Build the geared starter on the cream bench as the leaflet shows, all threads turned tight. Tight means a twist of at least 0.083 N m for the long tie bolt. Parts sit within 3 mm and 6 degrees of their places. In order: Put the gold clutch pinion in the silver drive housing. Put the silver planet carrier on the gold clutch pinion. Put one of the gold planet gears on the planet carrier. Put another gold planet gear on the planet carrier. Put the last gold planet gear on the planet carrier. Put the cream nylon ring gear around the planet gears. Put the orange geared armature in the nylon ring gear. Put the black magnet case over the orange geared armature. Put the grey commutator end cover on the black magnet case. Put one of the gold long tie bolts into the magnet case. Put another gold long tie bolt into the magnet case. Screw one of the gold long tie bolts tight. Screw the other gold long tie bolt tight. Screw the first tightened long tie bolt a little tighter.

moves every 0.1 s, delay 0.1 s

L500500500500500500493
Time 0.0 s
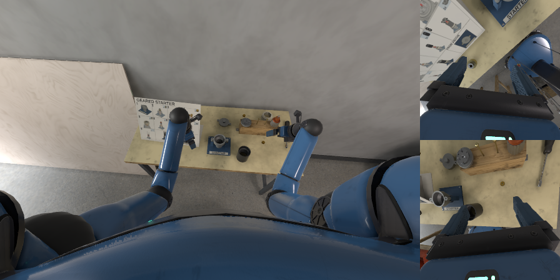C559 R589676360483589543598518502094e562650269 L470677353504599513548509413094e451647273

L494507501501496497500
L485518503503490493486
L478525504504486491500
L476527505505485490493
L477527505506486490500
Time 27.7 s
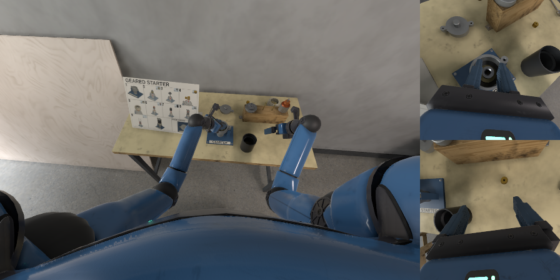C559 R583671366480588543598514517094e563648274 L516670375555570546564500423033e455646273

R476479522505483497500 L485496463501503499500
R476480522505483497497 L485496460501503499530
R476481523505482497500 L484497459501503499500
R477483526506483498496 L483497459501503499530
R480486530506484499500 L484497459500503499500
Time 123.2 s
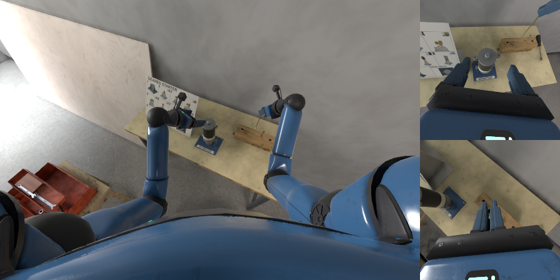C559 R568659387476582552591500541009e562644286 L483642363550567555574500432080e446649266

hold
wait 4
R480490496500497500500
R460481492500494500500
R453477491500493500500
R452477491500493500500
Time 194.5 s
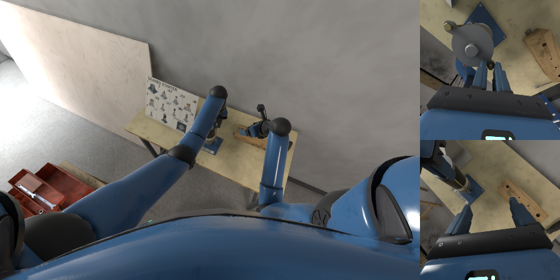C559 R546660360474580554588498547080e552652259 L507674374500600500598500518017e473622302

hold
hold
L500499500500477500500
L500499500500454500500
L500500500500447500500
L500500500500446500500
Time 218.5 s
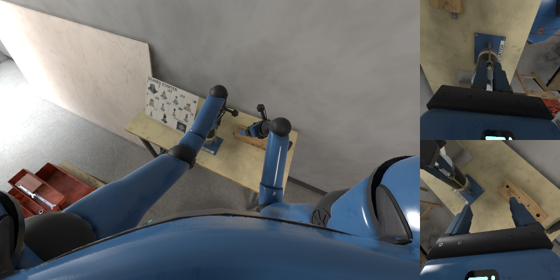C559 R546660360474580554588498547080e552652259 L508674374500600500470500405016e473621302

L499500500500446500500
L500500500500453500500
L500499500500492500500
L501499499500533500500
L501499499500551500500
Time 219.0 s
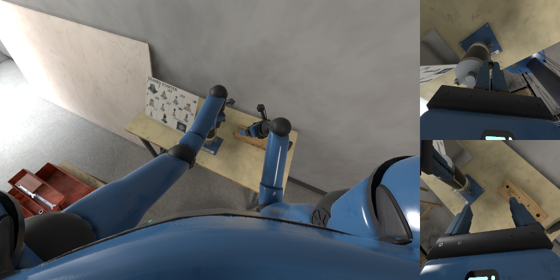C559 R546660360474580554588498547080e552652259 L507674374500600500524500403009e473621302

L501499499500555499500
L500499498500555499500
L500499498500554500500
L500499498500555500500
L500499498499555500500
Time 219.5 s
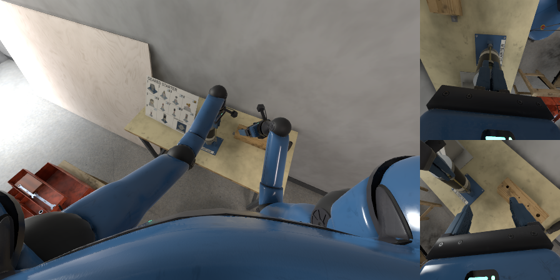C559 R546660360474580554588498547080e552652259 L507674374500600501429500430009e473622301

L500499498499555500500
L500499498500554500500
L500499498500554500500
L500499497500555501500
L499499497500555501500
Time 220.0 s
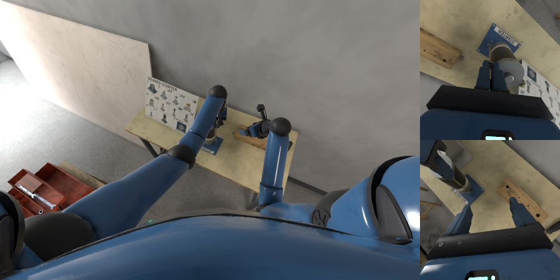C559 R546660360474580554588498547080e552652259 L508674374500600500404500527008e473622301

L499499498499555500500
L499499498499555501500
L499499498500554501500
L499499498500554500500
L499499498499555500500
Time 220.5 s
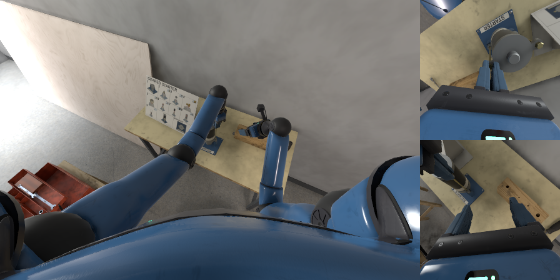C559 R546660360474580554588498547080e552652259 L508674374500600500475500597008e473622301

L499499498500555500500
L499499498500554500500
L499499499500554501500
L499499499500555501510
L499499499500555500508
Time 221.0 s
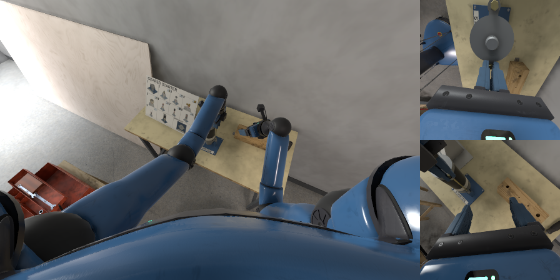C559 R546660360474580554588498547080e552652259 L508674374500600500572500570008e473622302

L499499499500550500500
L499499499500531500500
L499499499500511500500
hold
hold
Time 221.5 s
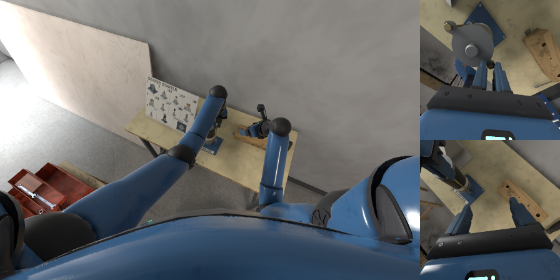C559 R546660360474580554588498547080e552652259 L507674374500600500598500517016e473622302

hold
hold
L500500500500476500500
L500499500500453500500
L500499500500447500500
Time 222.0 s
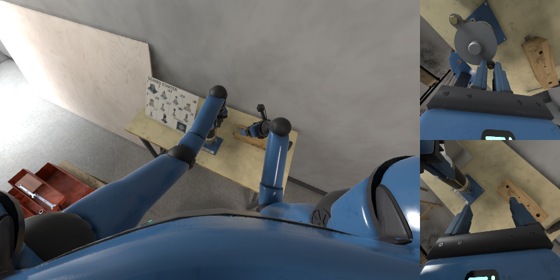C559 R546660360474580554588498547080e552652259 L507674374500600500586500551016e473622302

L500500500500446500500
L500500500500446500500
L500499500500446500500
L500499499500445500500
L500500499500445500500
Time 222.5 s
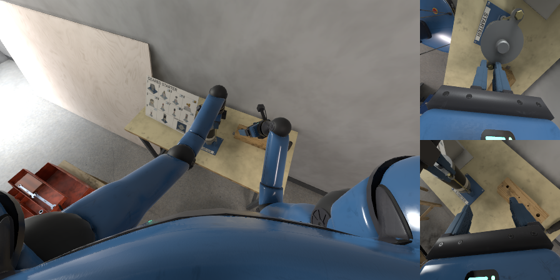C559 R546660360474580554588498547080e552652259 L507673374500600500499500600016e473622302

L500500500500446500500
L500500500500446500500
L500499500500446500500
L500500499500446500500
L500500500500445500500
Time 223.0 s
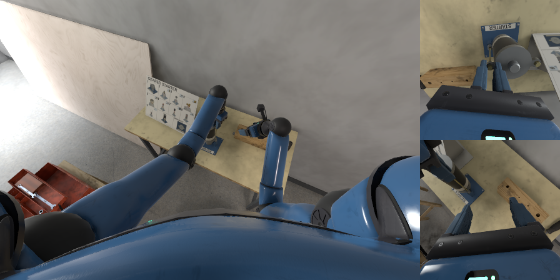C559 R546660360474580554588498547080e552652259 L507674374500600500413500550016e473622302

L500500500500445500500
L500499500500446500500
L500499499500446500483
L500499500500446500500
L500500500500453500500
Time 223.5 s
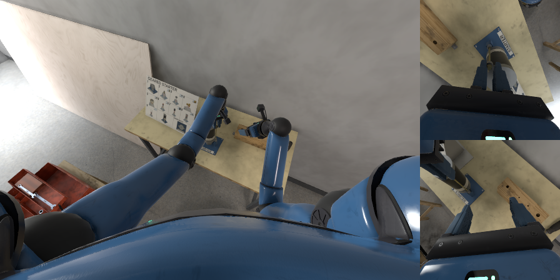C559 R546660360474580554588498547080e552652259 L508673374500600500418500442013e473621302

L500500500500492500500
L499500499500533500500
L499500499500551500500
L499500499500554500500
L499500499500554500500
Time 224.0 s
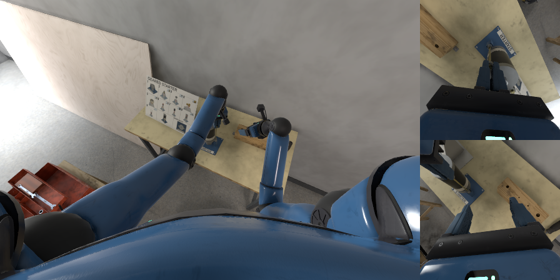C559 R546660360474580554588498547080e552652259 L507673374500600500400500496008e473622302

L499500499500550500500
L500500499500532500500
hold
hold
hold
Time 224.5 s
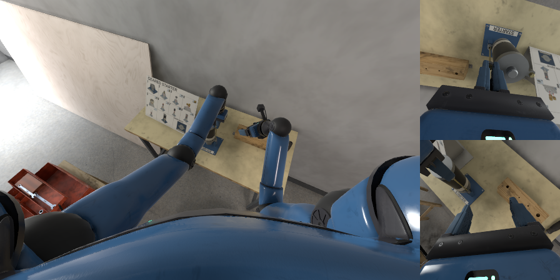C559 R546660360474580554588498547080e552652259 L508673374500600500409500542009e473622302

L500500499500522500500
L500500499500543500500
L500500499499549500500
L500500499499550501500
L501500500500550500500
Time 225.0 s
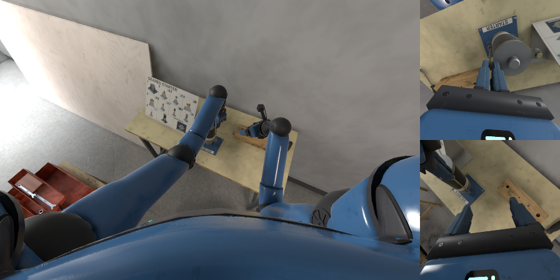C559 R546660360474580554588498547080e552652259 L507673374499600500458500591010e473621302

L501500500500550499500
L501500499500550500500
L501500499500546500500
L501500498500528500500
L500500498500511500500
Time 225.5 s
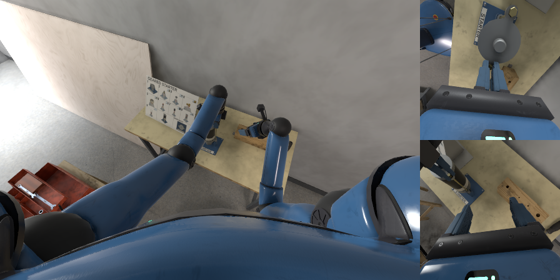C559 R546660360474580554588498547080e552652259 L507673374500600500536500593009e473622302

hold
hold
L500500498499523500500
L500500498499546500500
L499500498500554500500
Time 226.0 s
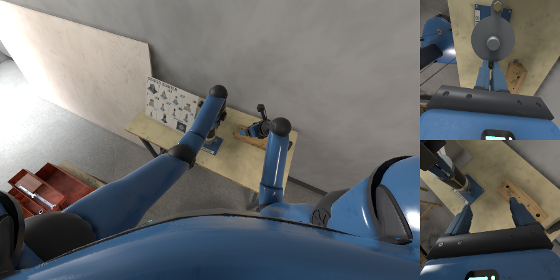C559 R546660360474580554588498547080e552652259 L508674374500600500567500574010e473621302

L499500499500554500500
L499500499500554500500
L499500499500550500500
L499500500500532500500
L499500500500512500500
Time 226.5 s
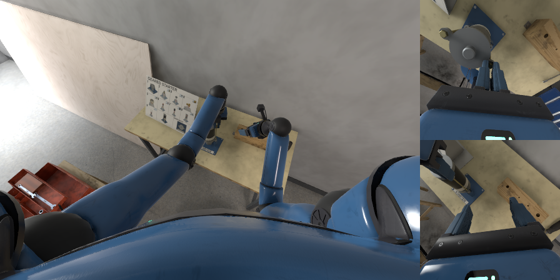C559 R546660360474580554588498547080e552652259 L508674374500600500600500495009e473622302

hold
hold
L499500500500500500511
hold
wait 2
L500499500
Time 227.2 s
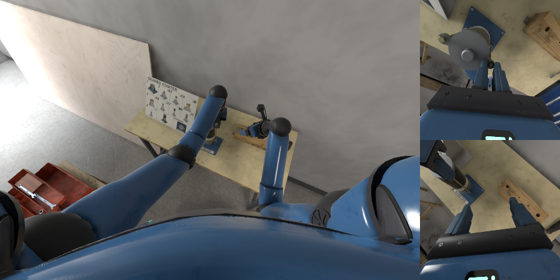C559 R546660360474580554588498547080e552652259 L507674374500600500600500493020e473622302

hold
hold
hold
hold
L500493500500496500500
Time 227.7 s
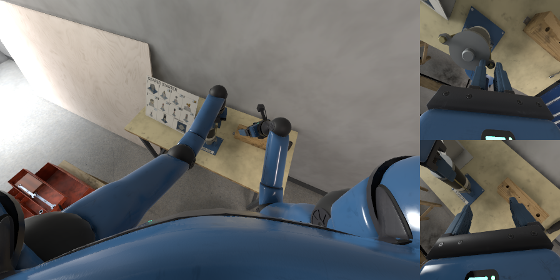C559 R546660360474580554588498547080e552652259 L507673374500600500600500493020e473622302

L500486500500491500500
L500484500500490500500
L497486501500490500500
L479491510
L460497519500498500500
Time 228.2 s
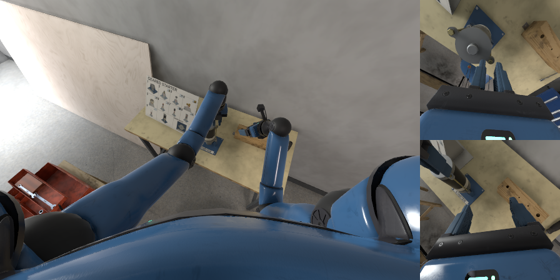C559 R546660360474580554588498547080e552652259 L503667376500600500600500508020e471621304

L452499523
L454501522
L472507514
L492513504
L501514499
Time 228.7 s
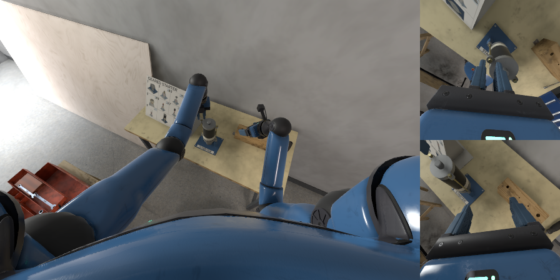C559 R547660360474580554588498547080e553652259 L486669384501600500600500509020e464619308

L502514499
L501508499
hold
L499500500
hold
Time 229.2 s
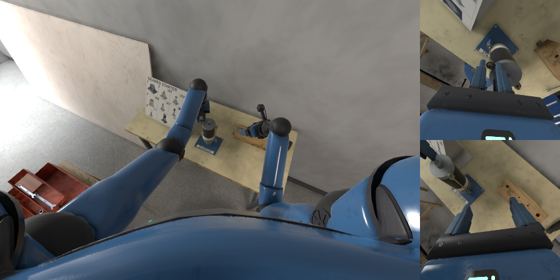C559 R546660360474580554588498547080e552652259 L486673384500600500600500509020e463619308

L500500500500496500497
L501500500500477500500
L501499500500457500500
L500499499500448500500
L500500499500446500500
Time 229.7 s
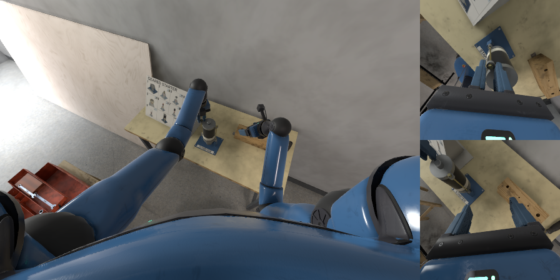C559 R546660360474580554588498547080e552652259 L486673384500600500586500551017e463619308

L499500500500445500500
L500500500500445500500
L500499500500446500500
L500500500500446500500
L500500500500446500500
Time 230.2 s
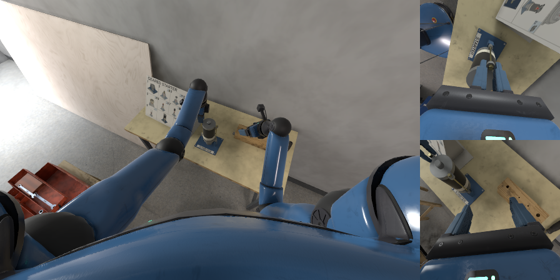C559 R546660360474580554588498547080e552652259 L486674384500600500498500600017e463619308

L500499499500446500500
L500499499500446500500
L500500500500446500500
L500500500500446500500
L500500500500445500500
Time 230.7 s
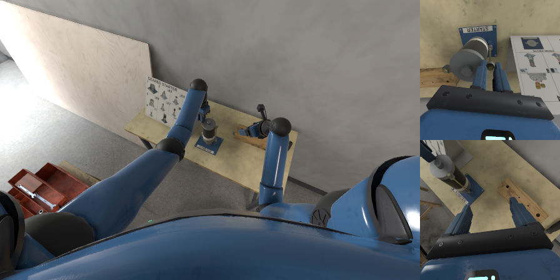C559 R546660360474580554588498547080e552652259 L486674384500600500408500540017e463619308

L500500500500445500500
L500499500500446500500
L500499499500446500500
L500500499500446500500
L500500500500446500500
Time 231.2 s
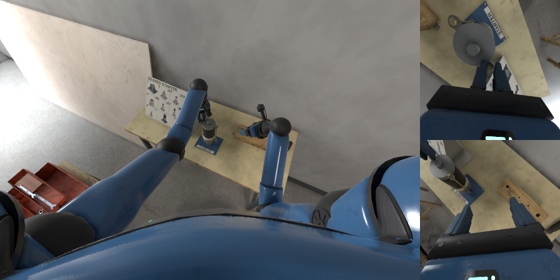C559 R546660360474580554588498547080e552652259 L486674384500600500420500440017e463619308

L500499500500446500500
L500499500501445500500
L500500500501446500483
L500500500500446500500
L500500500500453500500
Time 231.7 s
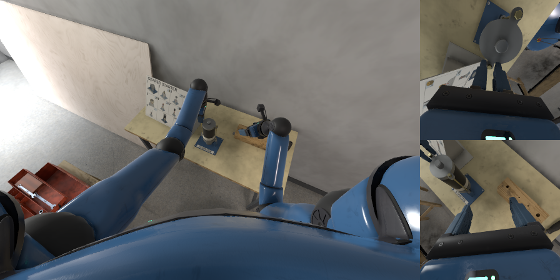C559 R546660360474580554588498547080e552652259 L486674384500600500501500400017e463619308

L500500500500492500500
L500500498500533500500
L500500498500551500500
L500500498499554500500
L500500498499555500500
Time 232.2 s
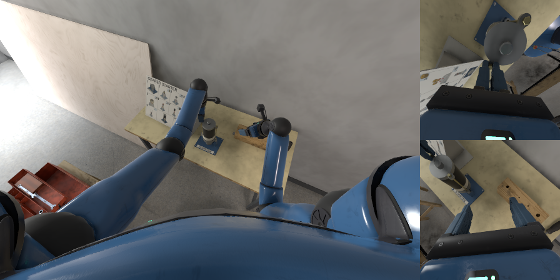C559 R546660360474580554588498547080e552652259 L486674384500600500475500403009e463619307

L500500498500551500500
L500500498500532500500
hold
hold
hold
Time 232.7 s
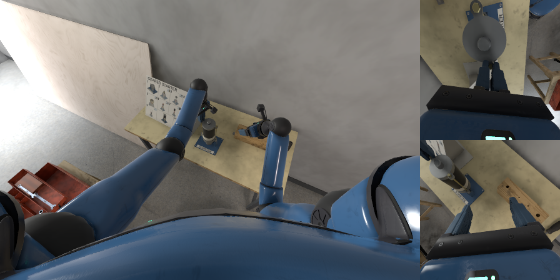C559 R546660360474580554588498547080e552652259 L486674385500600500425500434009e463619307

L499500498499522500500
L499500498499543500500
L499500498500549500500
L499500498500550500500
L499500498499550500500
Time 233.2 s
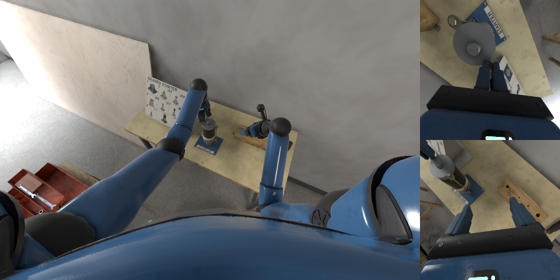C559 R546660360474580554588498547080e552652259 L486674385500600501400500498009e463619307

L499500498499550500500
L499500498500550500500
L499500498500546500500
L499500498499529500500
hold
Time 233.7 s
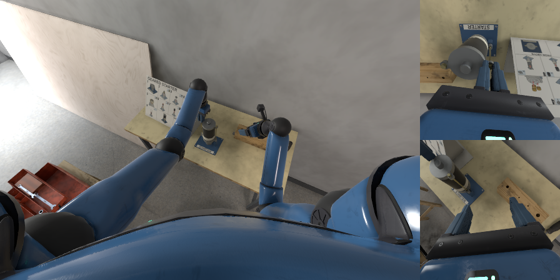C559 R546660360474580554588498547080e552652259 L486674385500600500427500569009e463619308

L499499498500502501500
hold
hold
L499499498500523500500
L499499498499547500500
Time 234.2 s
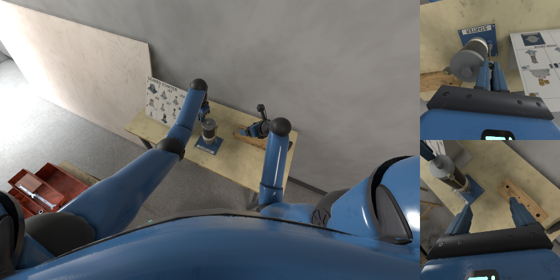C559 R546660360474580554588498547080e552652259 L486674384500600500434500575009e463619307

L500499498500554500500
L500499499500554500500
L501499498500555500500
L501499498500551500500
L501499498500532500500
